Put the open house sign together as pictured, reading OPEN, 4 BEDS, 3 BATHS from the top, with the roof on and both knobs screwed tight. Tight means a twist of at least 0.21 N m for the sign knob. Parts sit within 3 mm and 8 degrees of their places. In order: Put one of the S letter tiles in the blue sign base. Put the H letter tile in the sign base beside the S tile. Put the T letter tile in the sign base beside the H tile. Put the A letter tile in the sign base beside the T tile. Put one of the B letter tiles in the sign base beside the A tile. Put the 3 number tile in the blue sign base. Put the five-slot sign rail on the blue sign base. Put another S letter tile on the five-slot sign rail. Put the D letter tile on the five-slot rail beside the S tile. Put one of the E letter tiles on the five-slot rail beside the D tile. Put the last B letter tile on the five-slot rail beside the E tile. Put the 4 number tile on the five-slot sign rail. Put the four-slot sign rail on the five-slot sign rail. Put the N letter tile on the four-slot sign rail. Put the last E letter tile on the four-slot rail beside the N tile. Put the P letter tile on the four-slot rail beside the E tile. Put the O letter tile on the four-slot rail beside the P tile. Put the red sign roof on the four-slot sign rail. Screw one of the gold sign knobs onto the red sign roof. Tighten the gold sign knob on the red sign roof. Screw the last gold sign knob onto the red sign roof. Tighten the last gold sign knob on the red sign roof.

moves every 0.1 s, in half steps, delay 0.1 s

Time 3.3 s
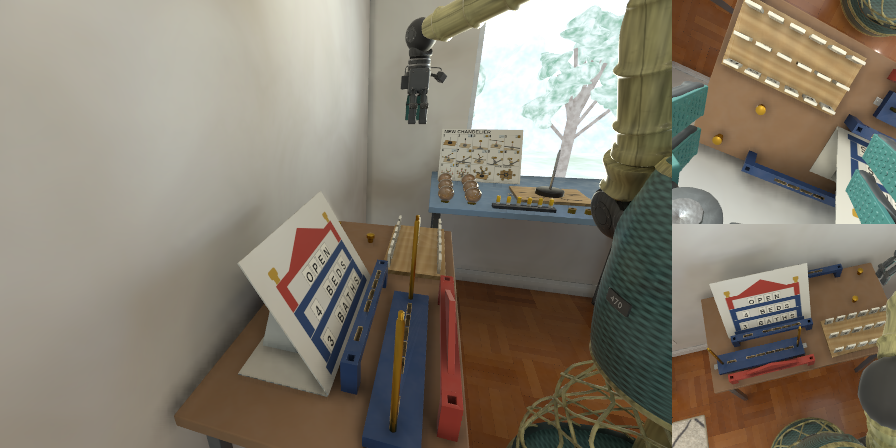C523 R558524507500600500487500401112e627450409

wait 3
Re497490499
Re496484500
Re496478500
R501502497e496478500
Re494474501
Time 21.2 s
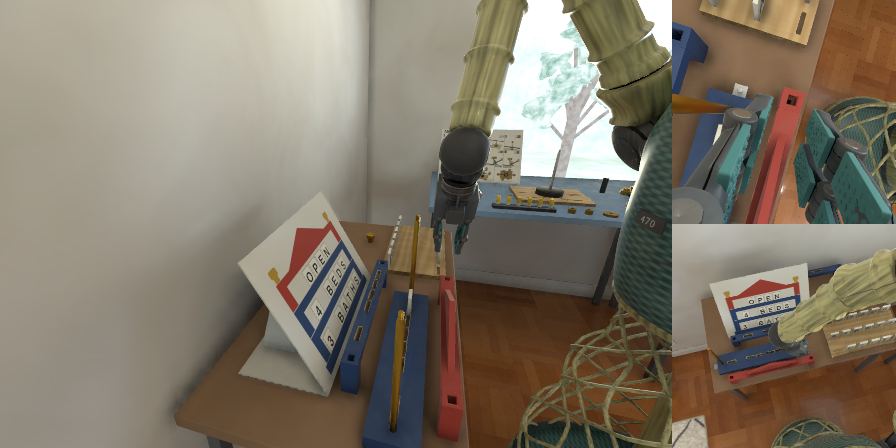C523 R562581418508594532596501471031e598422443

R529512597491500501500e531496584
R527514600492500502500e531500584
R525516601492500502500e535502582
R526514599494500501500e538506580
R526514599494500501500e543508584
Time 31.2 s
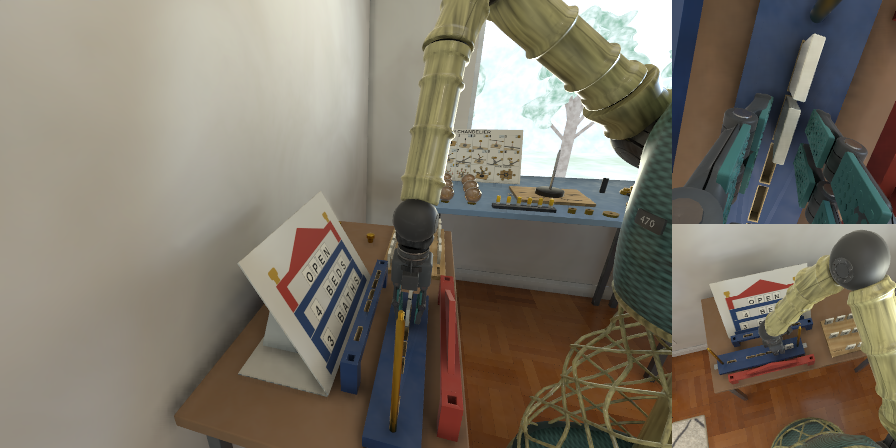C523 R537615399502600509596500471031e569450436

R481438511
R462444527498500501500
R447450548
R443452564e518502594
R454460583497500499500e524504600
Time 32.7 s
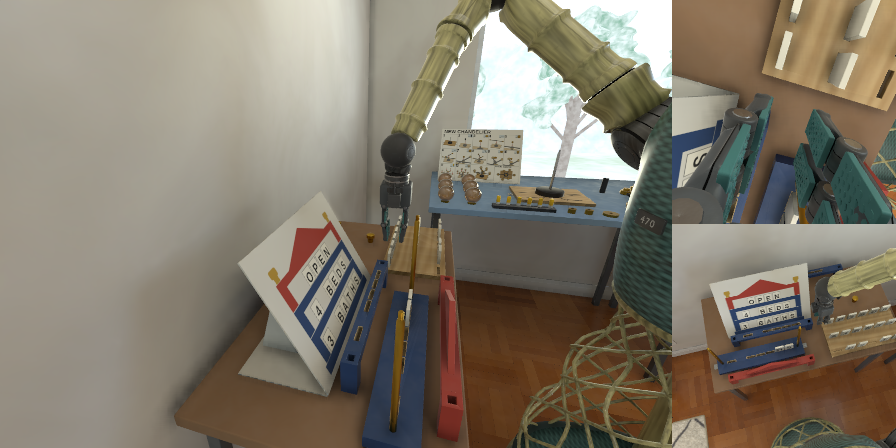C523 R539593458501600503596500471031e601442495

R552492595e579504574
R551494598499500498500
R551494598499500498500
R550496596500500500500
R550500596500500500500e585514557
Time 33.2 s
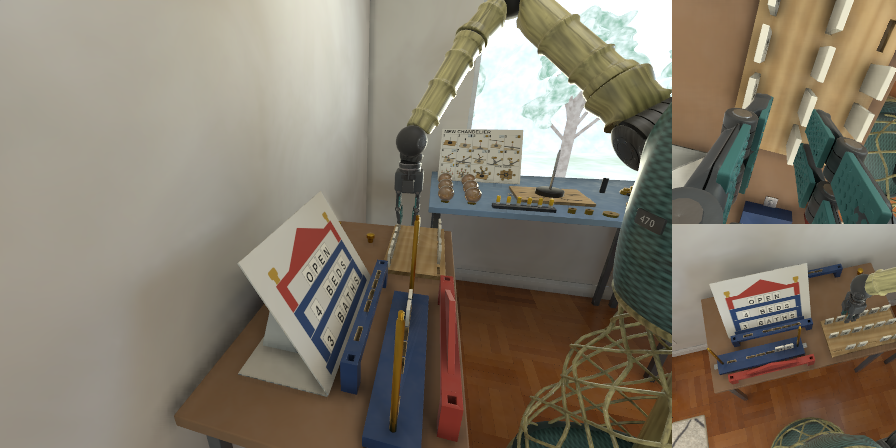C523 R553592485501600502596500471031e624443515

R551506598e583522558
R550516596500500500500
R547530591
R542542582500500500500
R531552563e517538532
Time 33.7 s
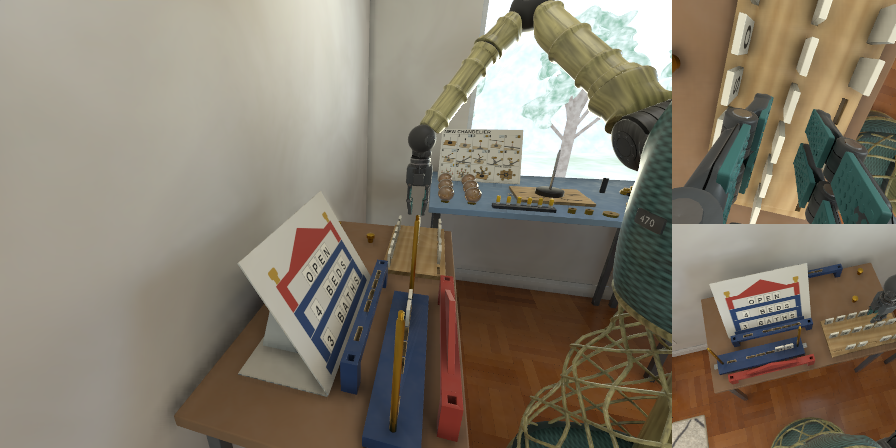C523 R567596511500600500596500471031e645449530

R520556542e495536524
R510546520502500499500
R500528504
R499510498
R501502497
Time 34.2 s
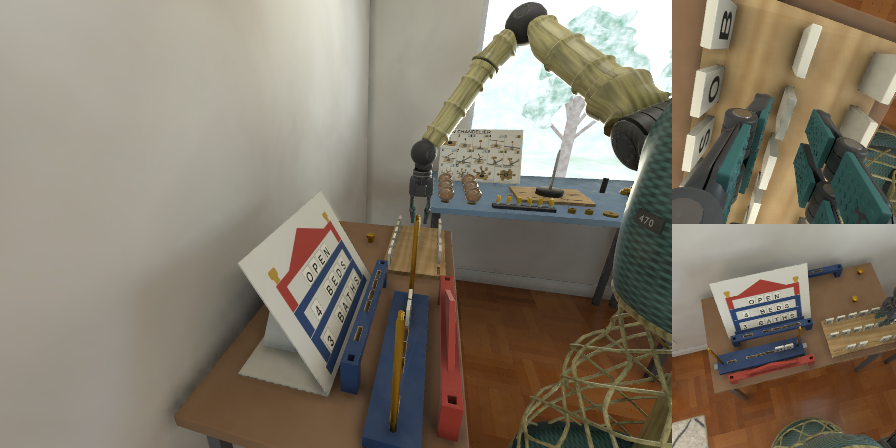C523 R571609521500600500596499471031e646457536

hold
hold
R500506500
R499516498
R500532500
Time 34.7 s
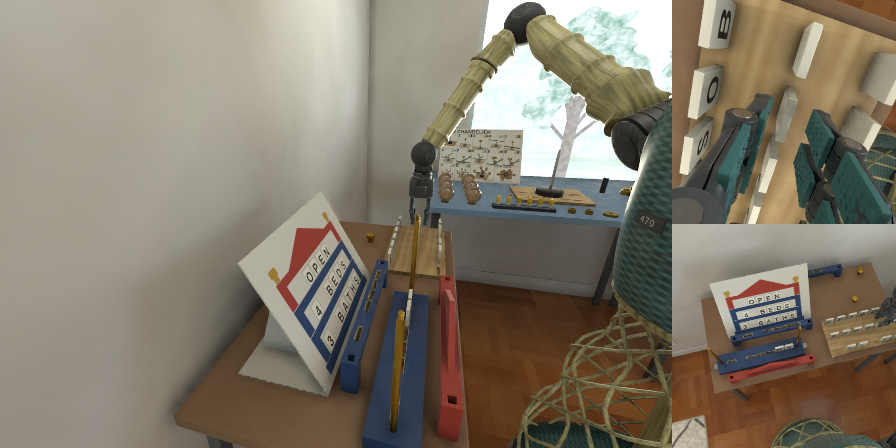C523 R572610521500600500596500471031e645457535

R500544500
R502538499e478524506
R502524499
R502510499
hold
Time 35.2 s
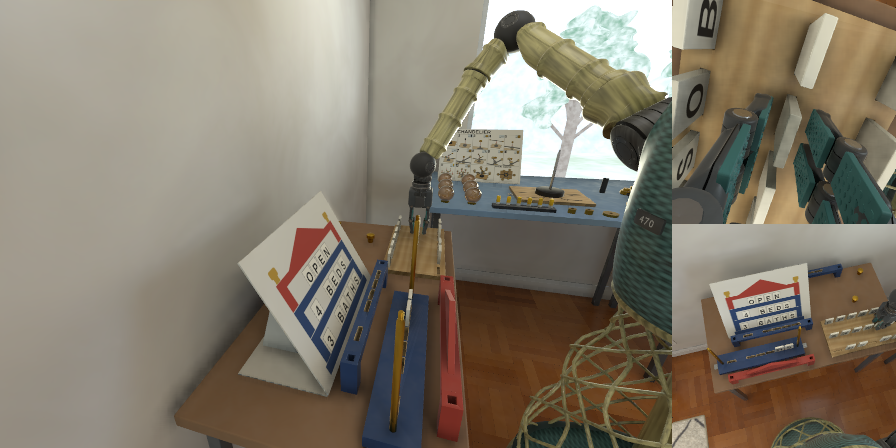C523 R572619521501600500596499471031e639462537

hold
R500498500500500500470
hold
hold
hold
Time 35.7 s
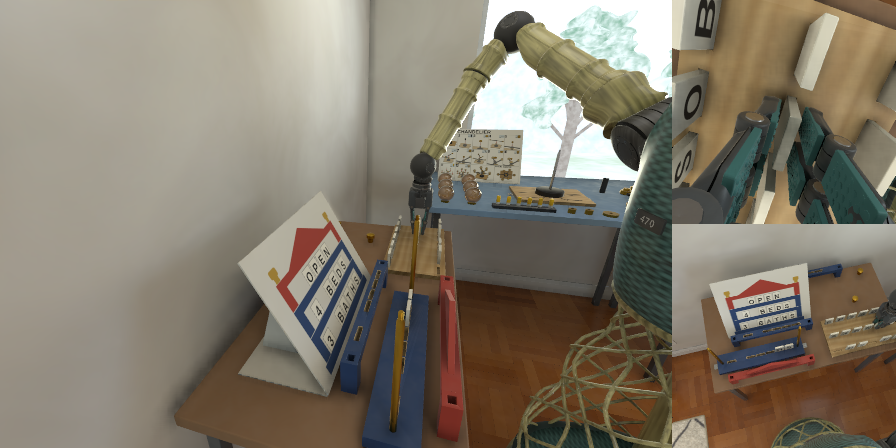C523 R572619521500600500596500471008e638463537

R499498498
R499490498
R499478498
R501460497
R501448497e535474496
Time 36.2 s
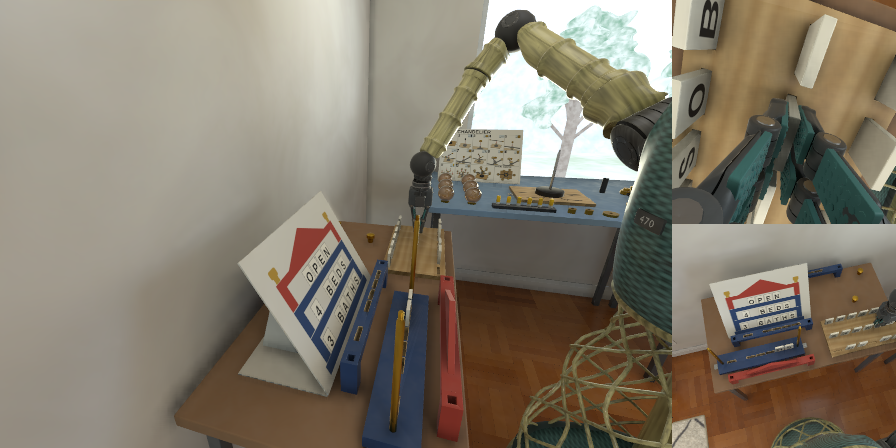C523 R571617521500600500596500471007e640461536

R495436491e535472493
R488432479e527468486
R477430458e508464474
R467434436e491462468
R459448420e467466464
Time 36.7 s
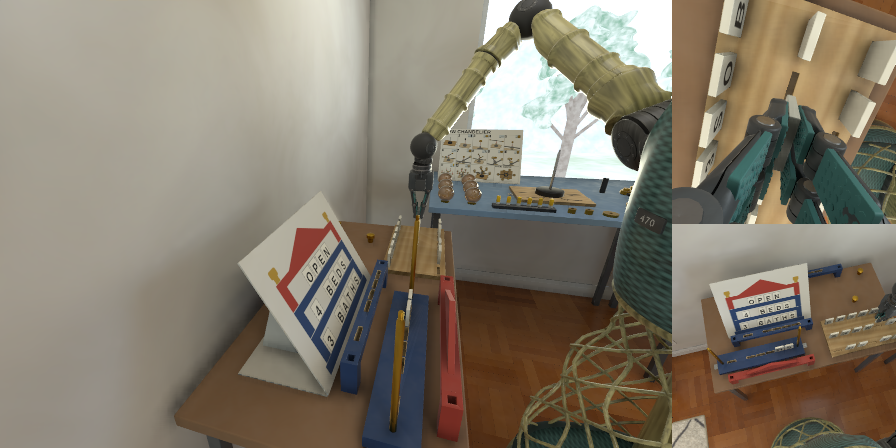C523 R569600516500600500596500471007e647452533

R456466410e447474462
R453482405e434480460
R449488402e428484457
R452496403e425488452
R452500403e424492450
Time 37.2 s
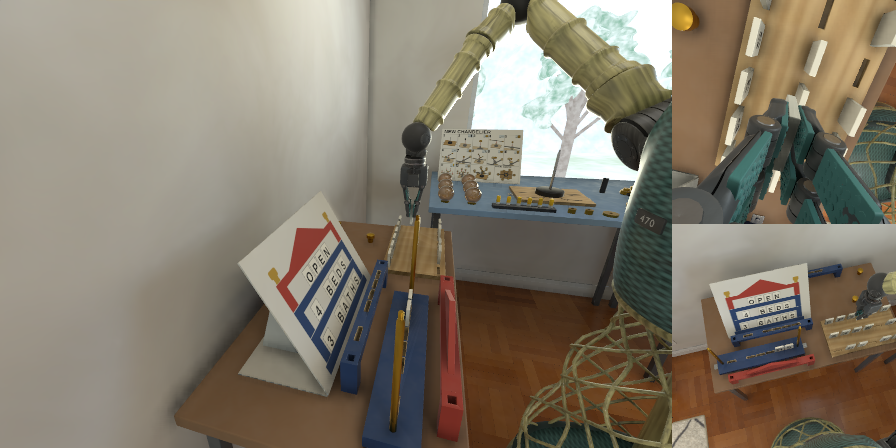C523 R557591492501600501596499471007e631444521

R450502404e423496448
R447502403e422498444
R448502405e426500442
R448502405e429502440
R448502405e432506440
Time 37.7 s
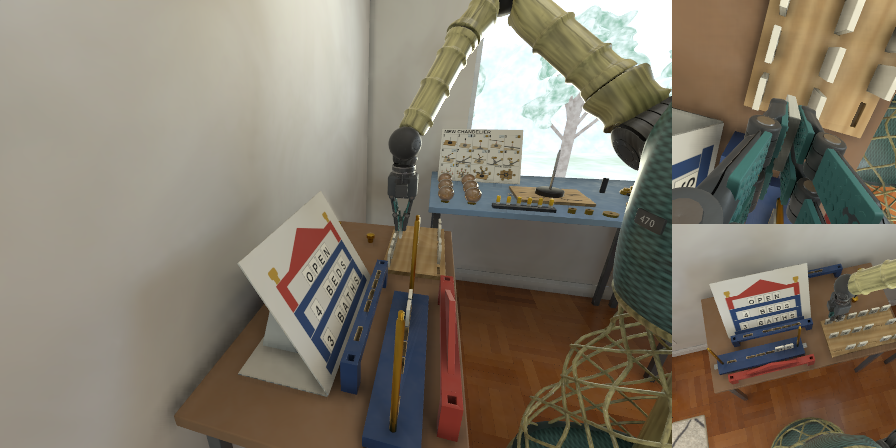C523 R543591466501600500596499472007e610442504

R448502405e435508438
R450500404e439508436
R451500401e442508434
R456498398e446508432
R461496400e453506433
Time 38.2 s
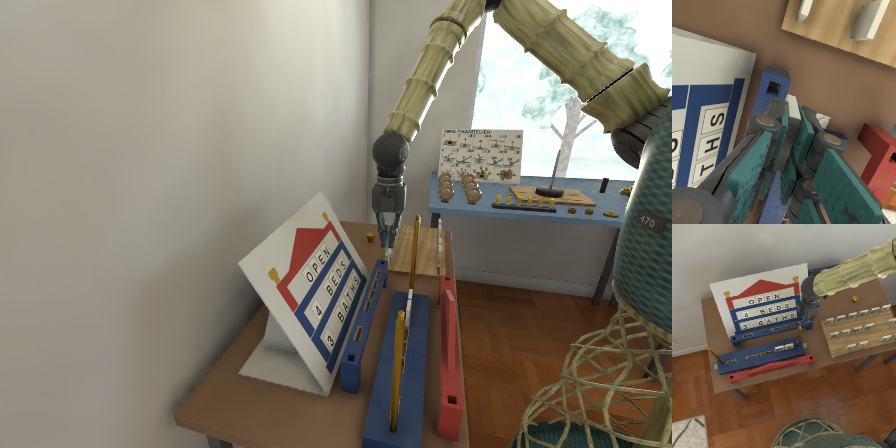C523 R529592440501600500596499472007e592443486

R474496397e459504431
R486496394e465500425
R504502393e469496421
R520510397e474494420
R536522404e476496417
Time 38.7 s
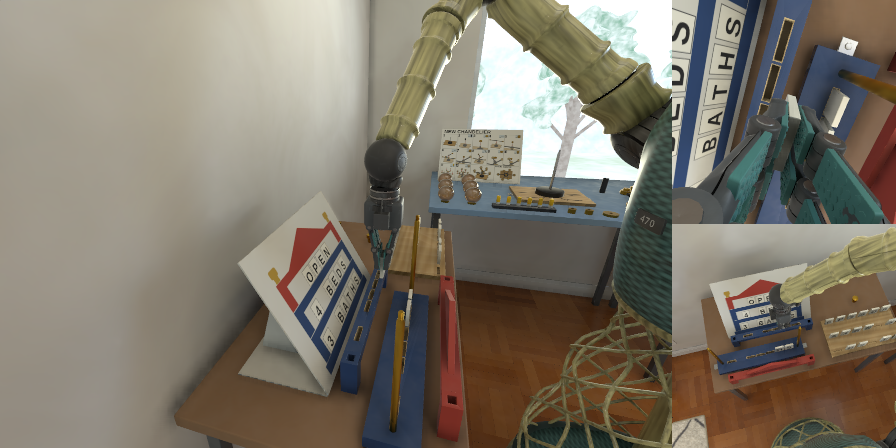C523 R524591412501600500596499471007e581443466

R543534412e477502414
R538550426500500500500e473514419
R528560446e469524428
R516562472e469530448
R505554492e473528467
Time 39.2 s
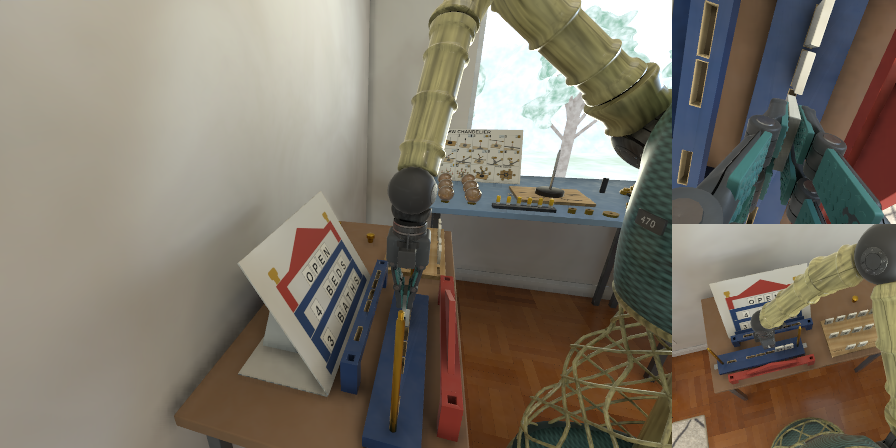C523 R533602390501600500596499471007e574445443

R502542499e479524480
R500528500e486516485
Re495506491
R500502500
hold
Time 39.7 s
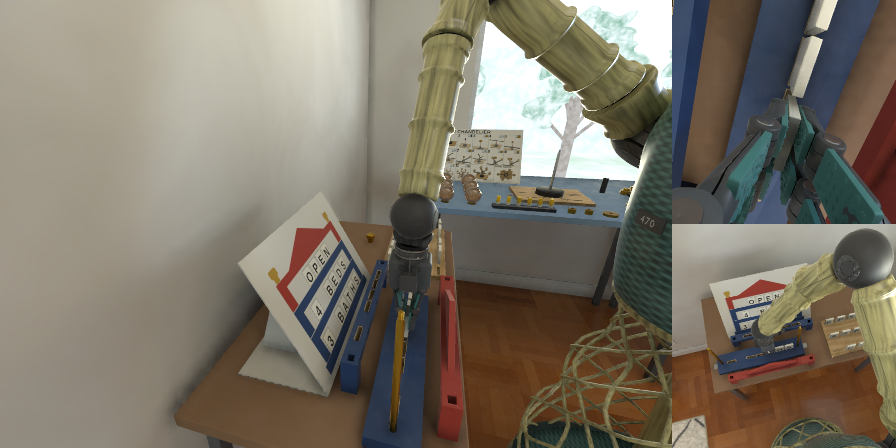C523 R534612389501600500596499471007e569451437

hold
hold
hold
R501504502501502502500
R501506502
R502508499
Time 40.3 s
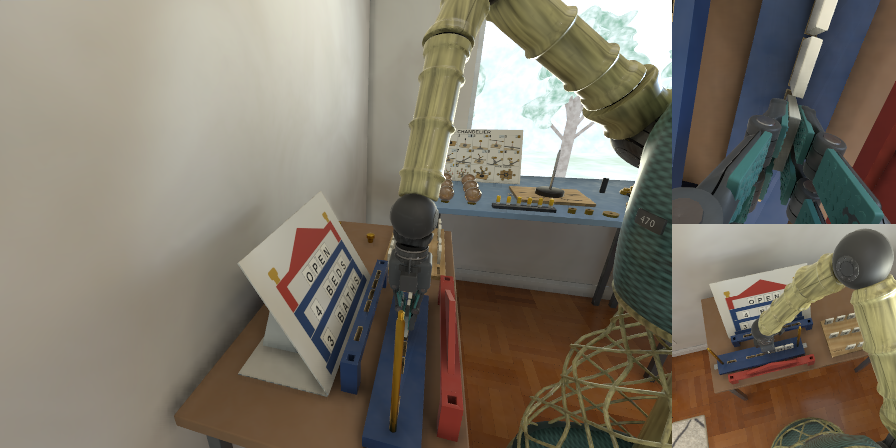C523 R534613389500600500596500471007e569451436

R502510499
R500510500
R500510500
R500510500
R500510500499500503500
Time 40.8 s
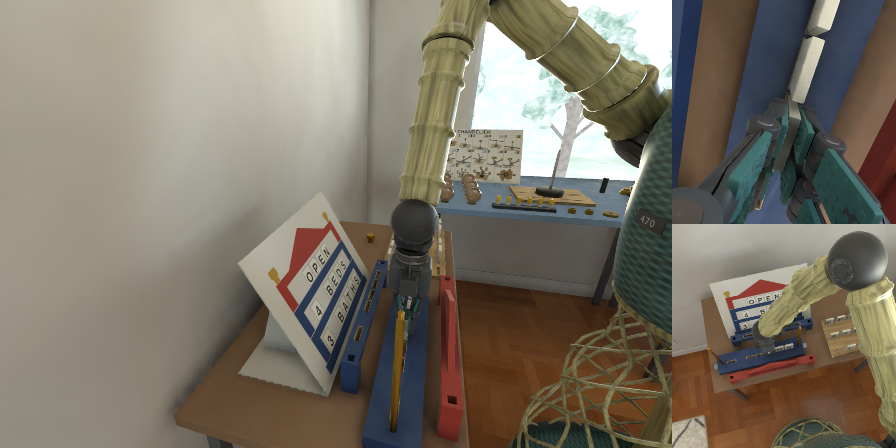C523 R534615389500600500596500471007e568452434

R500510500
R500508500
R500504500
hold
hold
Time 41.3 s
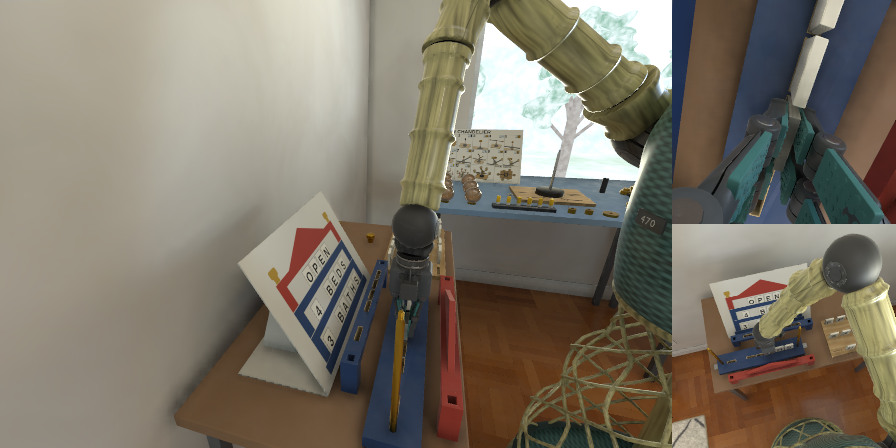C523 R534617389499600500596501471007e567453432

R500500500
hold
hold
hold
R500500500500500500523
hold
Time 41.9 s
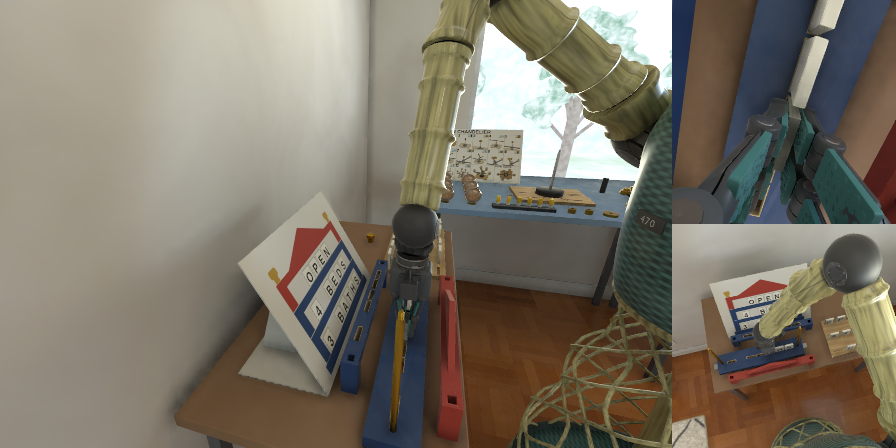C523 R534617389499600500596501471007e567453432

hold
hold
R502496499
R502488499
R500474500
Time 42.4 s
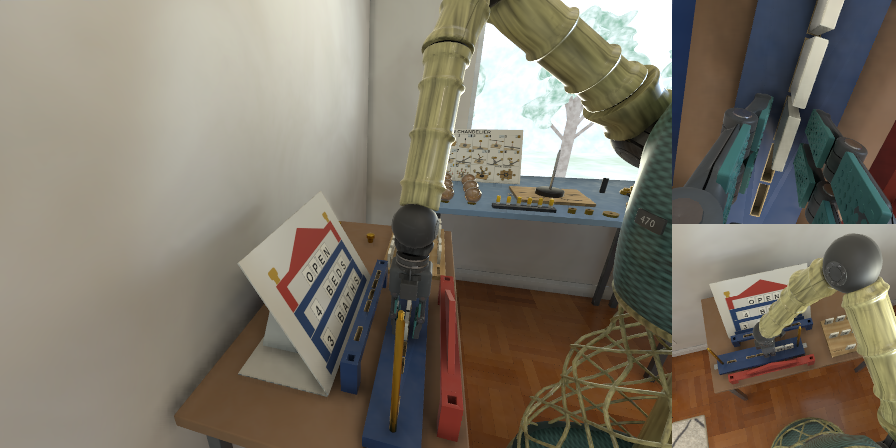C523 R534617389499600500596501471031e567452433

R500452500
R495442508
R485448523
R476460547501500497500
R466464572
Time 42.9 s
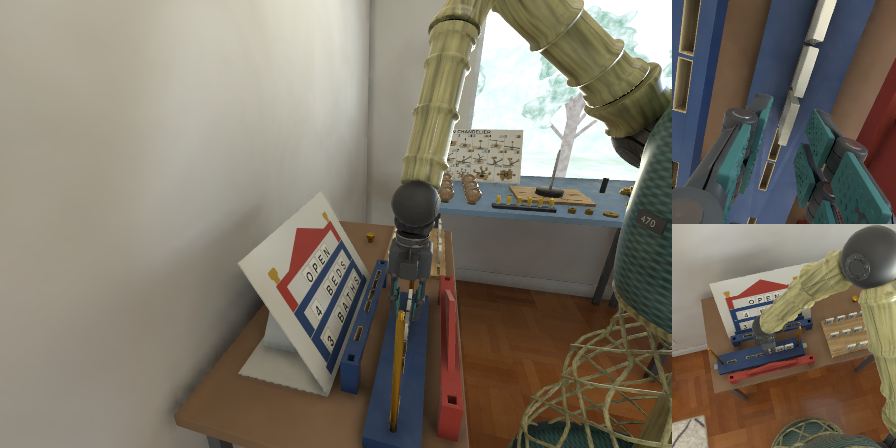C523 R533606391499600500596501471031e573446440

R460462589e523498602
R465464598e526500603
R475470599e531500596
R484474602e536498588
R499482605
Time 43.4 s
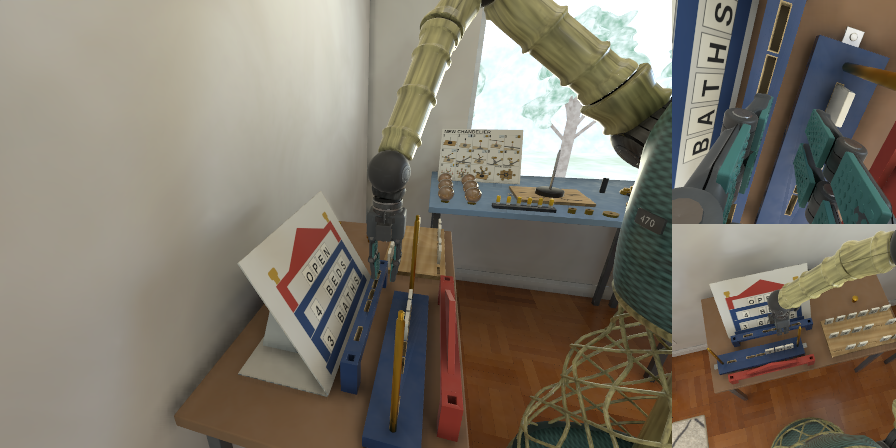C523 R524596415500600500596500471031e580445466

R523488602
R545494599
R559496591
R567496586501500497500e561486564
R576502581e562488561
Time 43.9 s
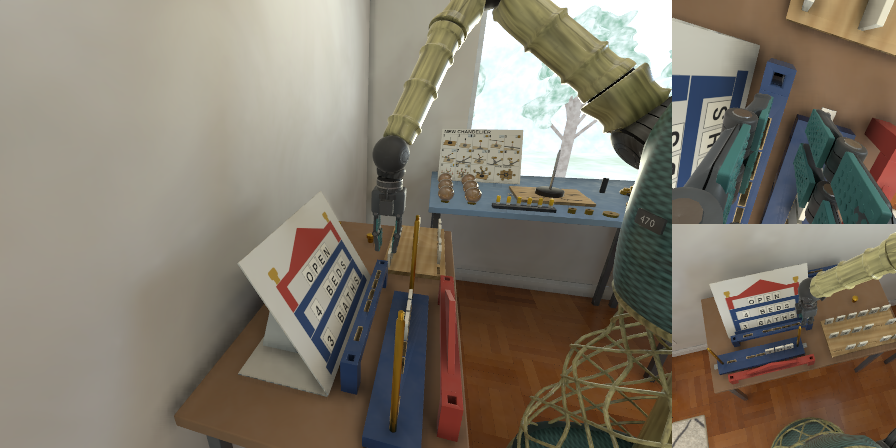C523 R531593442499600500596501471031e593442486

R580516576e553490550
R578530568
R569544557
R548554541
R527554526
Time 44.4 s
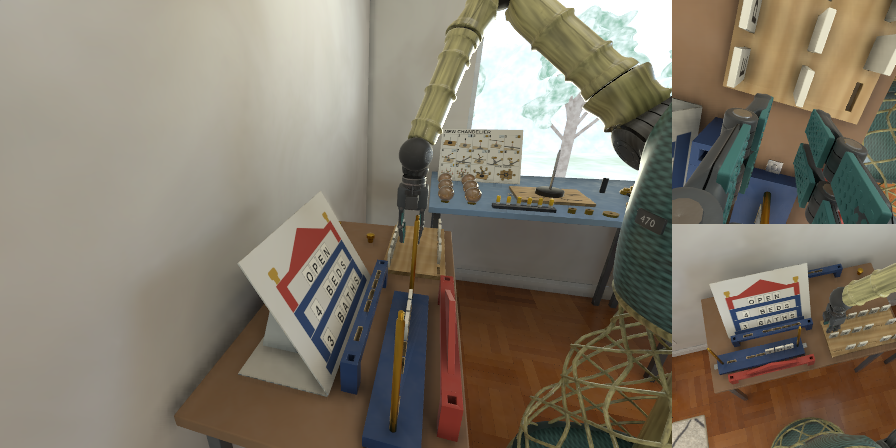C523 R551599462500600500596500471031e605441499

R511542510
R503524501
R502510499
hold
hold
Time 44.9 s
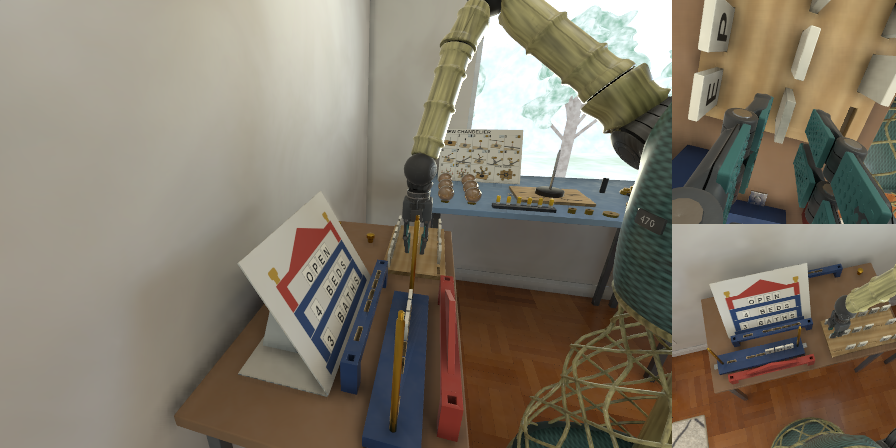C523 R555609465501600500596499471031e599444496

R499508498
R501520497e485512498
R501534497e471520490
R501542497
R499538498
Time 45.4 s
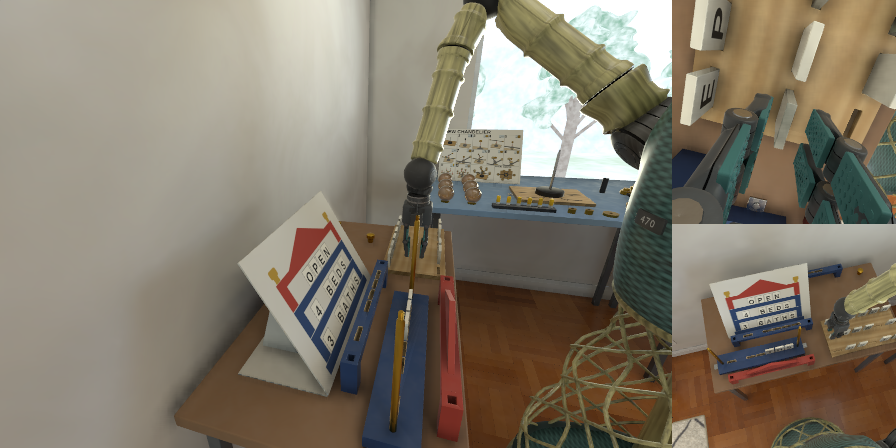C523 R555613465501600500596499471031e596446495

R499524498
R502510499
hold
R500500500
R499500498500500500470
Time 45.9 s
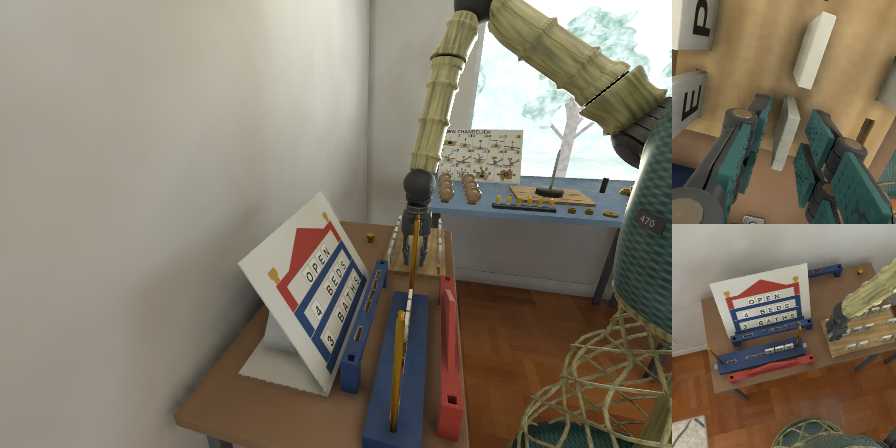C523 R555619465501600500596499471031e590449491

hold
hold
R500498500
hold
R500490500
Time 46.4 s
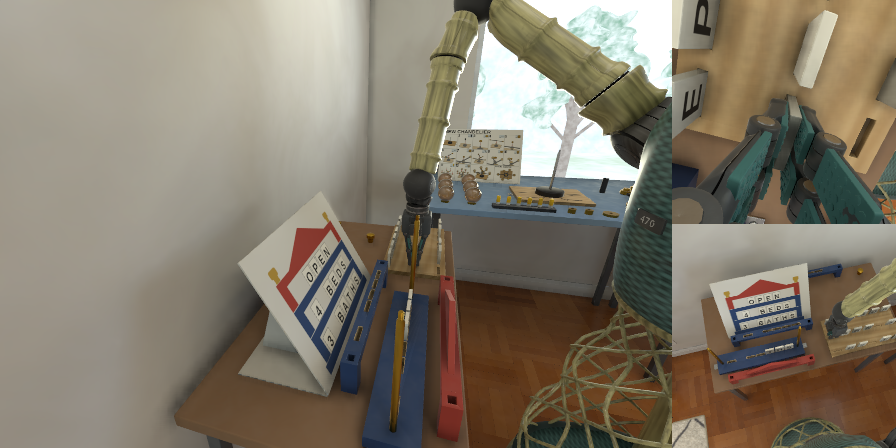C523 R555619465501600500596499471007e590450491

R500478500
R499462498
R498450497
R484446484
R467446471e527486514
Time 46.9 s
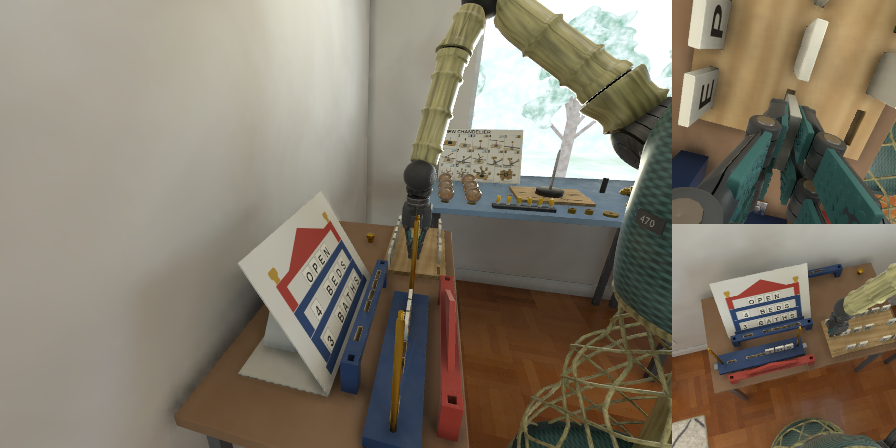C523 R555612465501600500596500471007e596445495

R450446455e514490503
R439444443e501492490
R435446434e489492478
R432450429e481496472
R432460424e470500462
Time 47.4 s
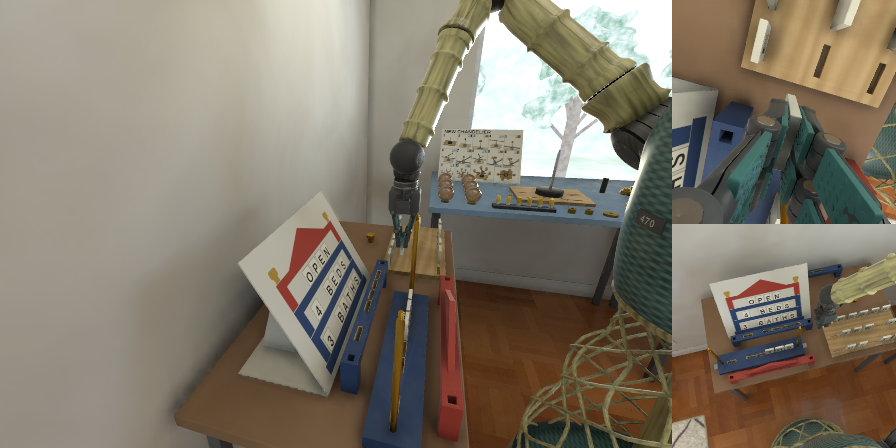C523 R541596452501600500596499471007e599442493

R436472419e462504455
R442486411e453506444
R450494404e451508436
R465496398e456506430
R480496396e464502428
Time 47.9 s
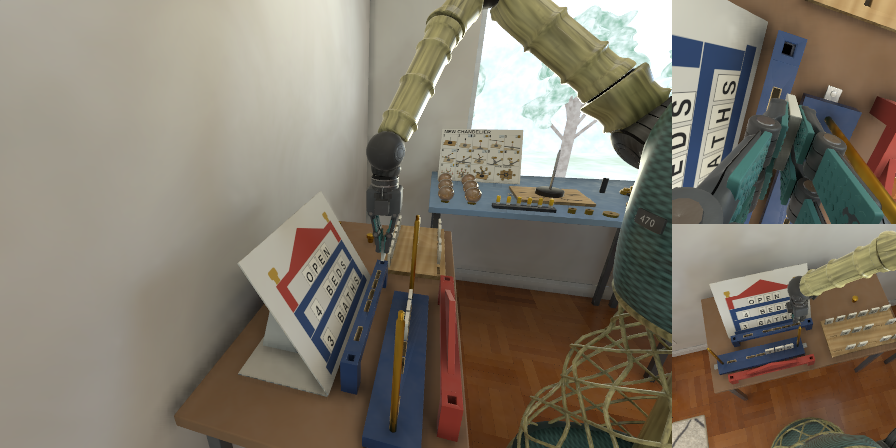C523 R525590430501600500596499471007e588443479

R493496395e471498427
R507500394e474496425
R517508395e476496421
R522516396e477500418
R527528400e475506415
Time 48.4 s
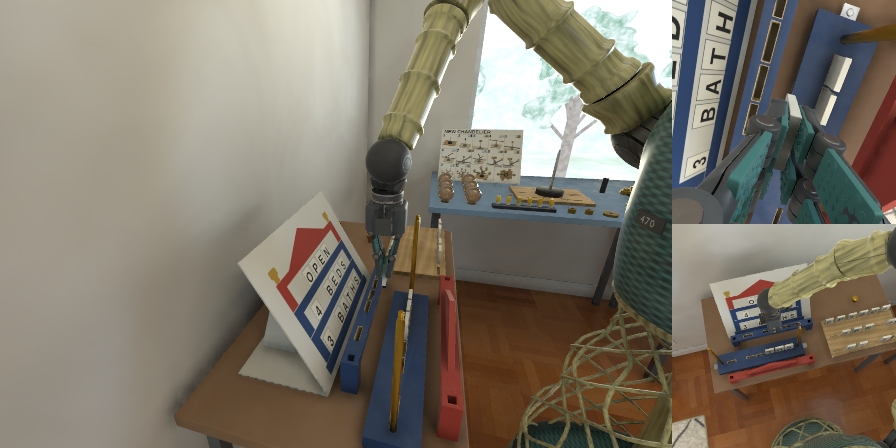C523 R524590401501600500596499471007e579442458

R529540408e472512414
R524556427e469522421
R517564446e469532432
R507562473e472534454
R502556492e475530470
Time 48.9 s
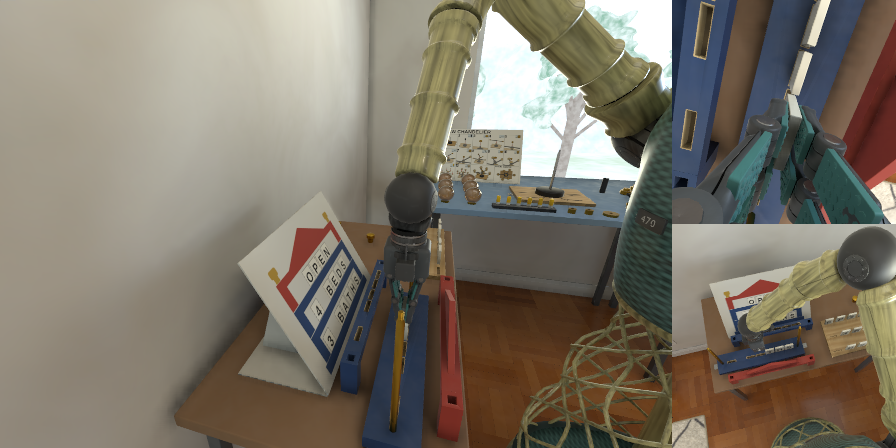C523 R530602379501600500596499471007e571447435

R502540499e482522481
R501528502e490514487
R501512502501498502500e496506493
hold
hold
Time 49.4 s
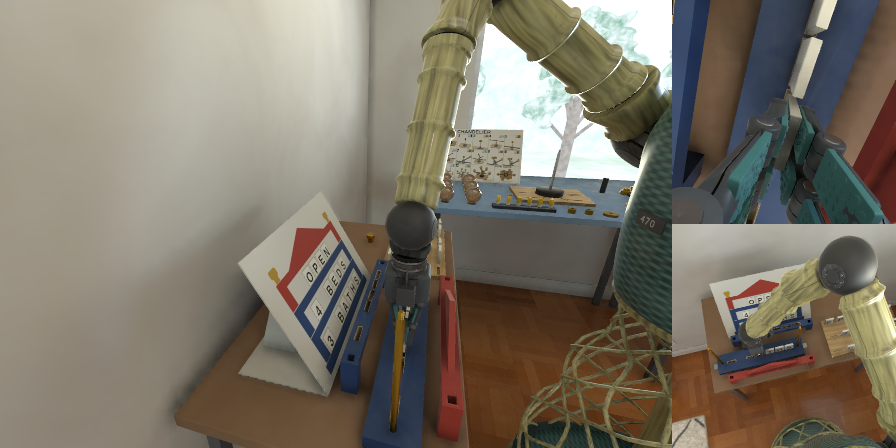C523 R530612378501600500596499471007e567453430

hold
hold
R500504500500502500500
R501506497
R501510497
R500510500499500503500
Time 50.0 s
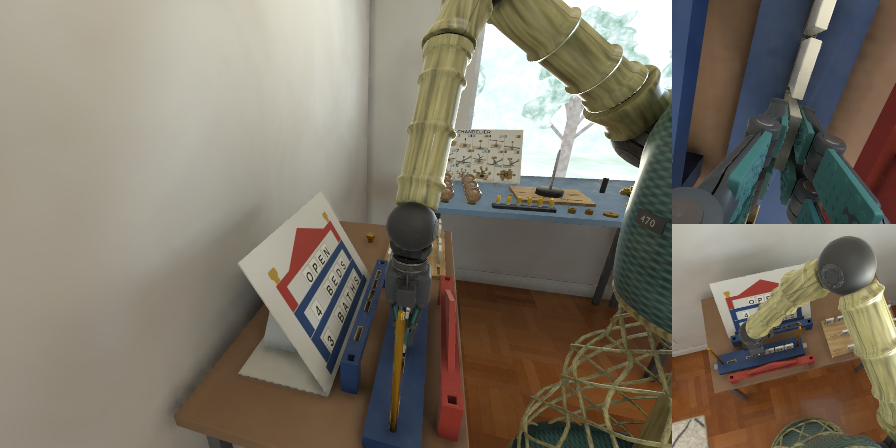C523 R530613378501600500596499471007e566453429

R501510502
R501510502
R500510500
R499512498
R500510500
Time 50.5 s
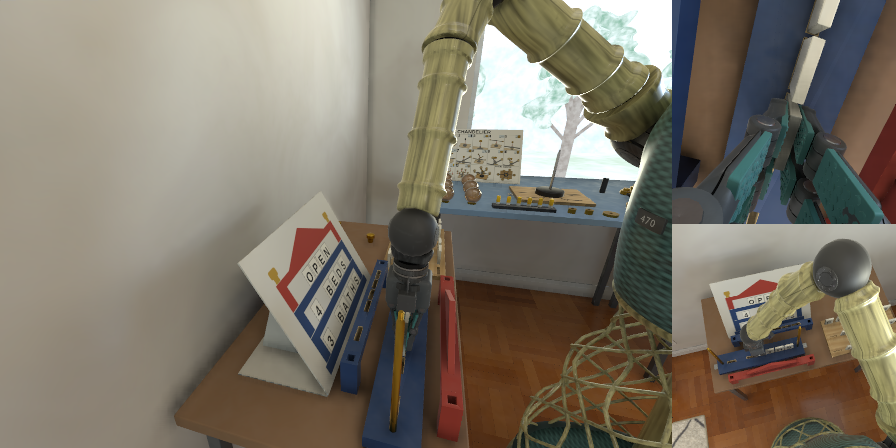C523 R530616378500600500596500471007e566454427

R500508500
R500506500
hold
R500502500500500500500
hold
R500500500
hold
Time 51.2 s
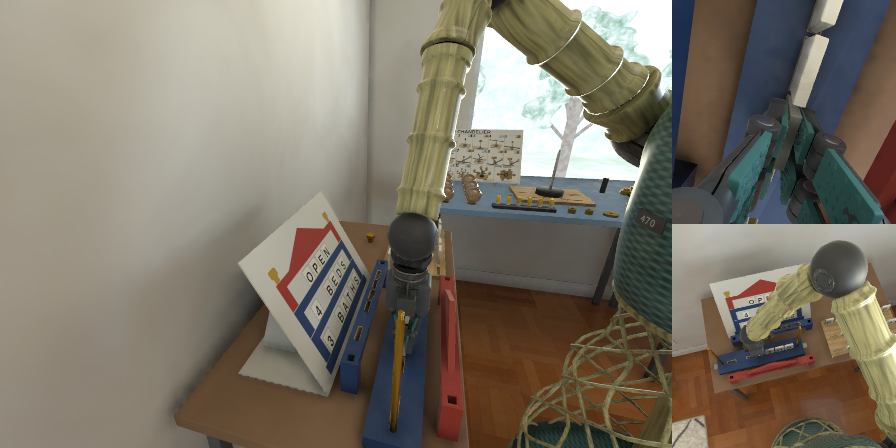C523 R530617378500600500596500471007e565456426

hold
hold
R500500500500500500523
hold
hold
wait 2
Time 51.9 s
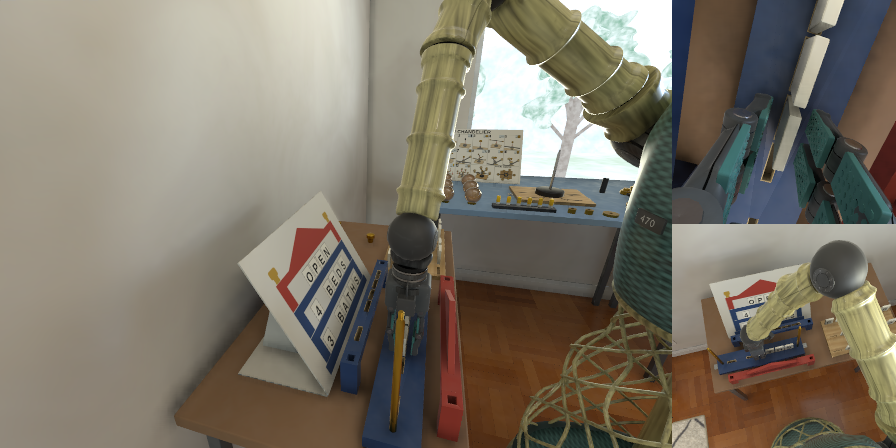C523 R530617378500600500596500471031e565456426

R500492500
R500482500
R502462499
R502444499
R508430514
R518426531
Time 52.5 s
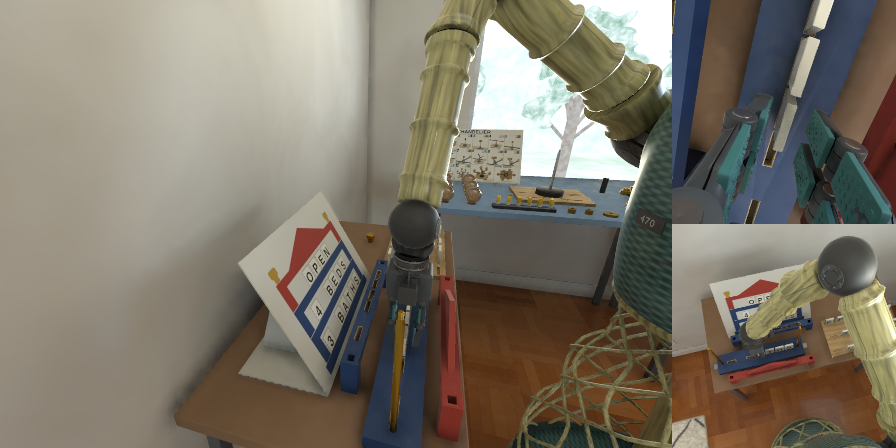C523 R531610378500600500596500471031e568450429

R534424545
R547424551e558442570
R557428557e564442573
R565438562e569444566
R570452568
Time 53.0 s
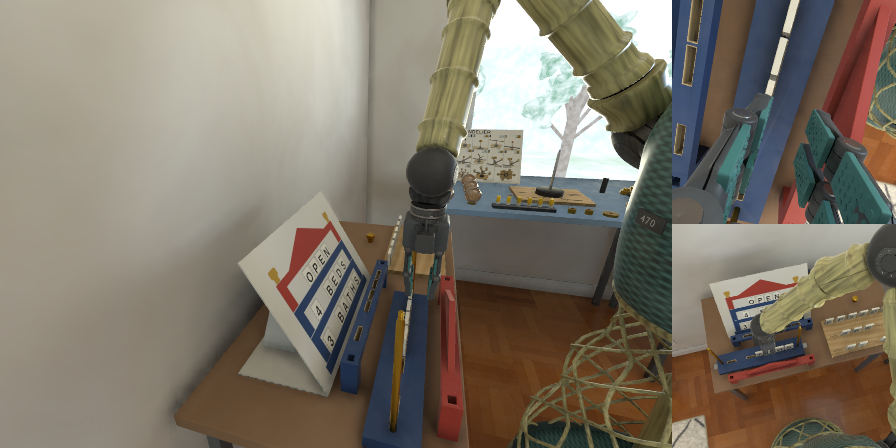C523 R540590389499600500596501471031e584434445

R573466573501500497500
R571480581
R566492588
R560502593
R553506597e546492566
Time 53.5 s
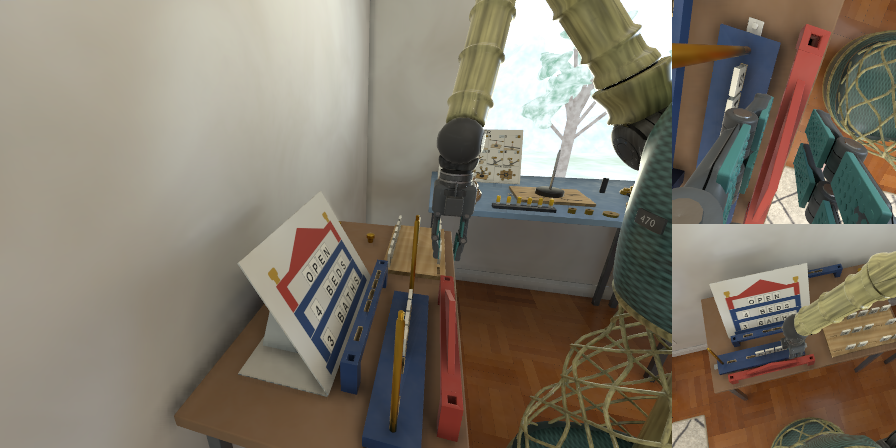C523 R559581410499600499596500471031e602423461

R543508600
R538510603
R533510603
R530508605
R527508607502500499500e555512581
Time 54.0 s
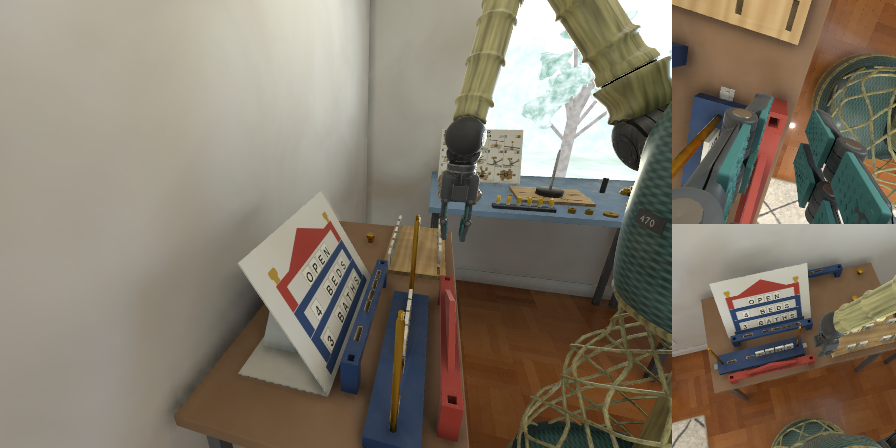C523 R571584437500600499596500471031e615422480

R525506609e561518583
R523506610e566518577
R522504608e570518570
R524504607e571518565
R525506609e572520562
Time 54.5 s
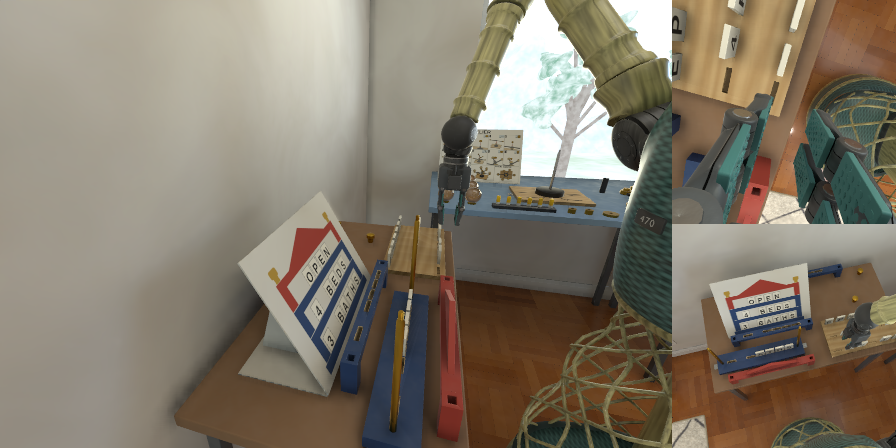C523 R578585466500600499596500471031e633427502

R528510609
R527512607
R527516605
R526520606e534510517
R526526606502500499500e499492491
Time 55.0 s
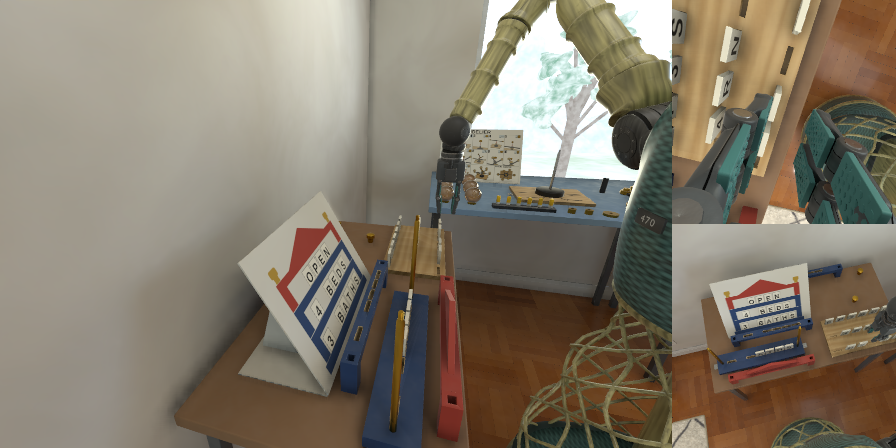C523 R585588495500600499596500471031e653434518

R525530604e473486479
R522538601e457494482
R522546596e466516506
R518552578e476532526
R513556553e472536528
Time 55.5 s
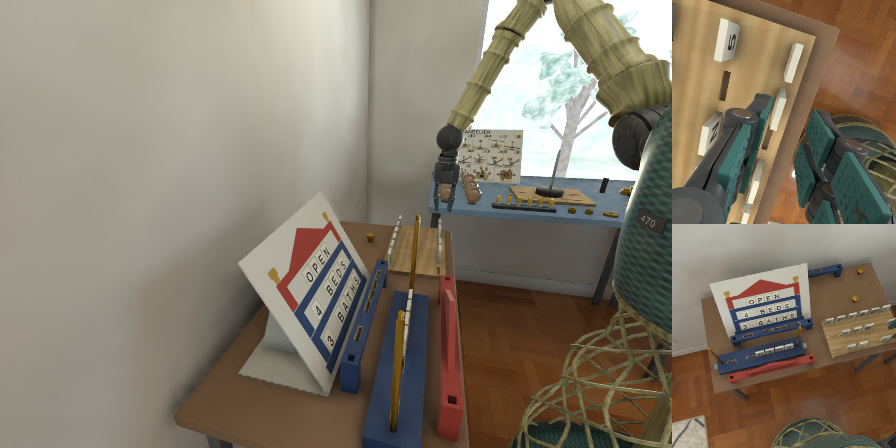C523 R592598522500600499596500471031e651435519

R507546528e465528516
R501530509e468516505
R499514498e477506500
Re489502497
hold
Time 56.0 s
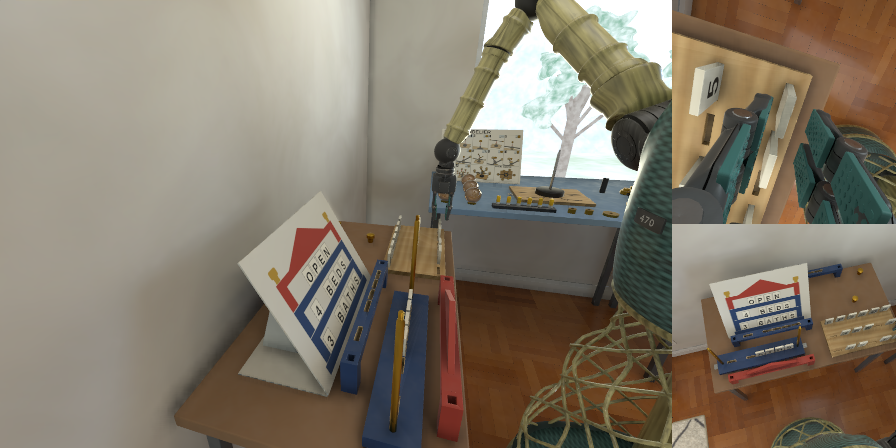C523 R593609529500600500596500471031e644442524

hold
R502508499
R502518499
R501534502
R499546503
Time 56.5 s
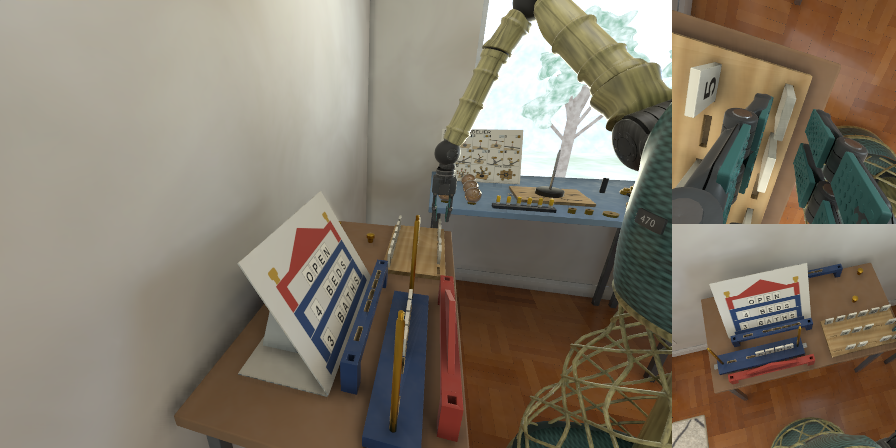C523 R594611529500600500596500471031e642443524

R499540503
R501524502
R502510499
hold
hold
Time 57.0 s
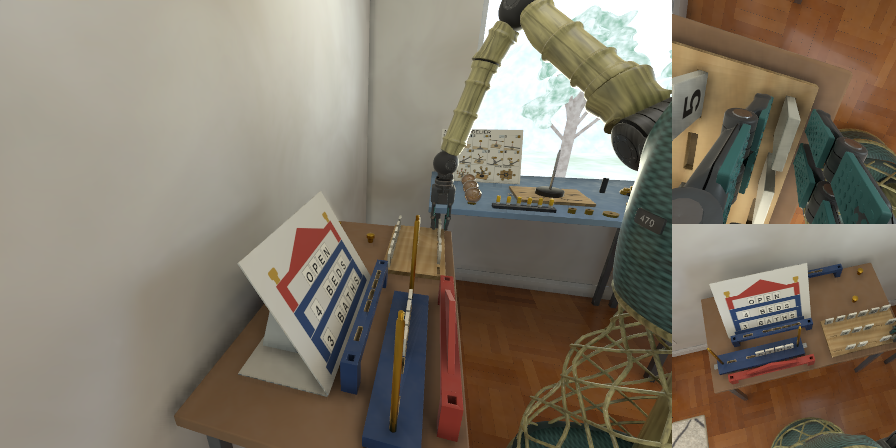C523 R594619530500600500596500471031e634448525

R500498500500500500470
hold
hold
hold
hold
